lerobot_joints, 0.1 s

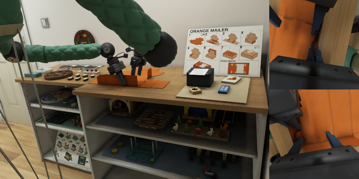R joints 36 28 -50 85 56 -82 -56, 784 -130 52, -2 26 -97, 100 7 0, 79. L joints 38 20 -64 86 55 -66 -34, 722 -85 24, 3 -42 -91, -100 -7 -1, 3. Torso joints 916. Base. Camera -277 -783 400, 80 51 -33, 50 -86 -9
{"right_j1.pos": 35.5, "right_j2.pos": 28.4, "right_j3.pos": -49.9, "right_j4.pos": 84.6, "right_j5.pos": 55.9, "right_j6.pos": -81.9, "right_j7.pos": -56.4, "right_grip.pos": 72, "left_j1.pos": 37.7, "left_j2.pos": 20.1, "left_j3.pos": -64.4, "left_j4.pos": 85.7, "left_j5.pos": 55.0, "left_j6.pos": -66.4, "left_j7.pos": -34.0, "left_grip.pos": 2, "t1.pos": 916.0, "forward.pos": 0.0, "left.pos": 0.0, "turn_left.pos": 0.0}

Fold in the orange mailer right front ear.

{"right_j1.pos": 36.5, "right_j2.pos": 27.4, "right_j3.pos": -50.5, "right_j4.pos": 82.8, "right_j5.pos": 55.3, "right_j6.pos": -82.3, "right_j7.pos": -56.5, "right_grip.pos": 73, "left_j1.pos": 37.6, "left_j2.pos": 19.8, "left_j3.pos": -64.4, "left_j4.pos": 84.8, "left_j5.pos": 55.5, "left_j6.pos": -66.1, "left_j7.pos": -34.6, "left_grip.pos": 0, "t1.pos": 915.5, "forward.pos": 0.1, "left.pos": 0.0, "turn_left.pos": 0.0}
